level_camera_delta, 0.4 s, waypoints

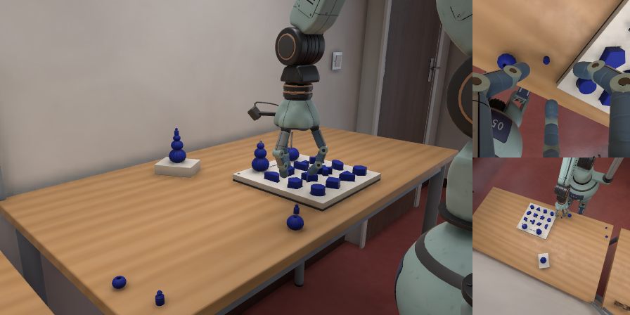R 127 261 801, 0 100 0, 67 0 74, 57, tips 0 -36 147, 32 18 147, -31 18 147. Base. Camera 365, 0 29 96, 100 0 0

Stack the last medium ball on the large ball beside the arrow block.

R496555419499500500501t500500500i500500500m500500500 B500500500
